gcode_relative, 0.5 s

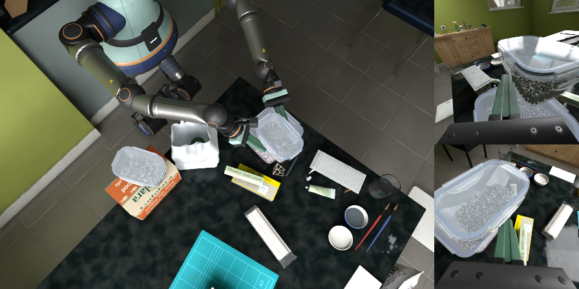R 753 -96 937, 65 31 -70, 42 -91 -1, 0. L 778 14 932, 83 -49 -26, -51 -86 -2, 0. Camera 838 -451 1841, -22 28 -94, 76 64 1

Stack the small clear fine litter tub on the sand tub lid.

T1 G91 G1 X-34.3 Y-14.8 Z64.5 A-0.1 B0.1 C1.8 S0.0
T2 G91 G1 X-36.1 Y-12.8 Z63.4 A-0.1 B-0.5 C-1.5 S0.3
